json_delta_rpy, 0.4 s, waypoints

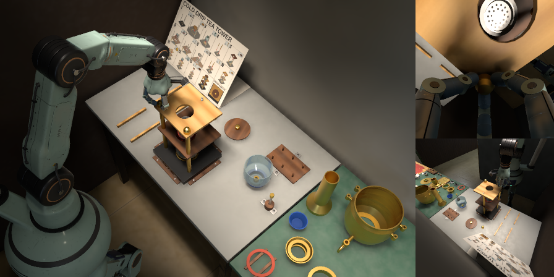R 437 -113 1031, 0 0 -100, -100 9 0, 20, tips 0 -18 145, 15 9 146, -16 9 145. Base. Camera -377 -677 2256, 51 24 -83, 43 -90 1

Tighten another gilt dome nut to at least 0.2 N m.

{"arm": {"position": {"x": -0.3, "y": 1.0, "z": 1.0}, "rotation": {"roll": 0.0, "pitch": 0.0, "yaw": 4.6}, "grip": 0.15, "thumb": {"thumb_x": 0.0, "thumb_y": -2.2, "thumb_z": 0.1}, "index": {"index_x": 2.1, "index_y": 1.5, "index_z": 0.1}, "middle": {"middle_x": -2.2, "middle_y": 1.5, "middle_z": 0.1}}, "base": {"forward": 0.1, "left": -0.1, "turn_left": 0.0}}
